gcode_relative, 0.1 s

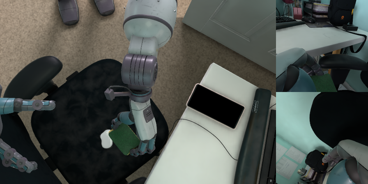R 671 -114 981, 55 83 -4, 83 -55 -4, 119, tips 21 -14 152, 30 130 154, 6 130 155. L 745 61 714, 26 -56 -79, -91 -42 0, 76, tips 22 -10 153, 30 -105 154, 6 -108 155. Camera 688 114 1678, -7 2 -100, 26 96 0

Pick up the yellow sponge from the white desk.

T2 G91 G1 X-3.2 Y-3.0 Z-22.5 A-0.1 B0.0 C-2.1 S61.2
T2 M100 (thumb) 0.0 1.9 0.0
